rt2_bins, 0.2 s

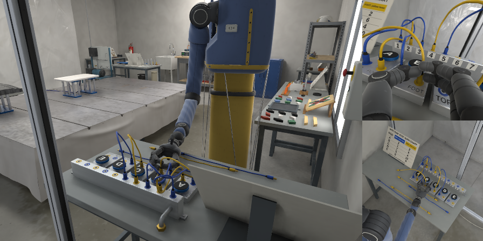R 760 -342 62, 99 -10 -9, -9 -98 15, 0, tips 0 -13 160, 15 1 156, -15 11 162. Base. Camera 1641 -108 605, -93 -15 -34, -16 99 0

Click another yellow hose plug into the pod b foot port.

0 127 128 128 128 128 128 255 128 122 130 128 135 130 128 136 130 128 128 128
